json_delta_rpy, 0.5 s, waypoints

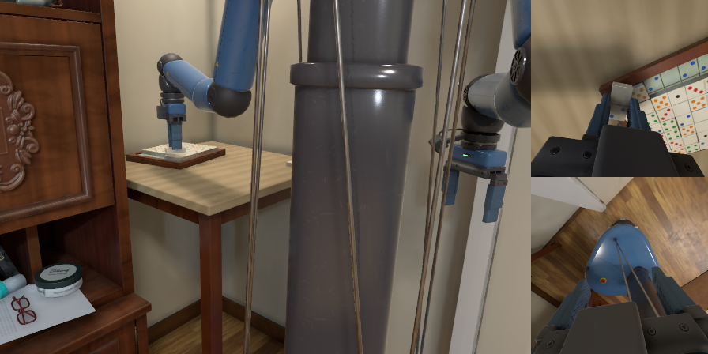R 154 -210 814, 0 0 -100, -76 -65 0, 94. L 323 569 850, 0 -1 -100, 70 72 -1, 28. Base. Camera -712 -74 1078, 91 31 -26, 33 -94 2

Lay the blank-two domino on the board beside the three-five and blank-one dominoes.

{"right": {"position": {"x": 0.0, "y": -0.1, "z": 0.0}}, "left": {"position": {"x": 21.0, "y": 68.6, "z": -5.4}, "rotation": {"roll": 0.3, "pitch": 0.0, "yaw": -49.1}, "grip": 0.24}}
